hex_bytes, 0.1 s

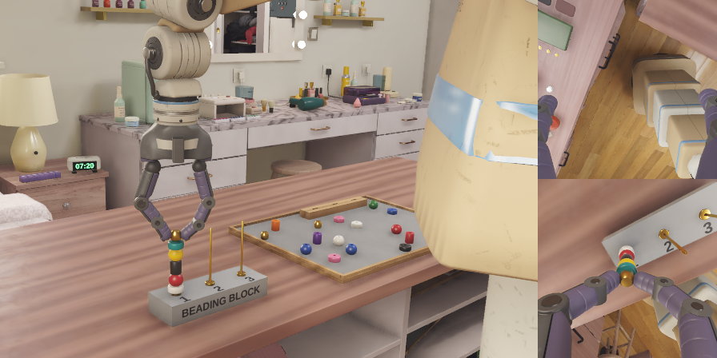R -114 287 824, 0 100 1, 98 0 20, 10, tips 0 -14 145, 0 13 146. L -259 103 442, 0 100 0, 35 0 94, 126, tips 0 75 146, 0 -74 147. Base. Camera 410, 1 25 97, 100 -4 0

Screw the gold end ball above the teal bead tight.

7FB8027FD7FD8008A2FFF800800800800800800800800800800800800000800800800800800800800800800
